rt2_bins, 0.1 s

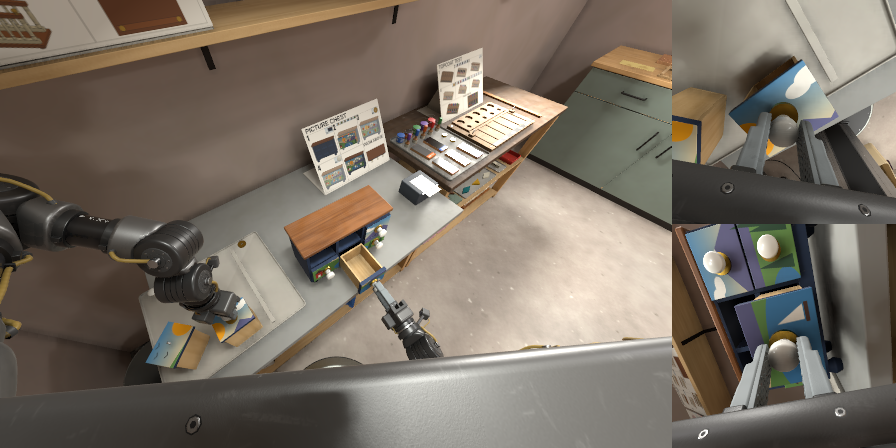R 379 -158 89, 90 44 1, 1 2 -100, 26. L 315 268 165, 0 0 -100, -23 -97 0, 26. Base. Camera 123 -5 796, 59 -5 -81, -8 -100 0

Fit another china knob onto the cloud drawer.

0 129 129 128 128 128 128 254 128 128 127 128 128 128 255 128 128 128
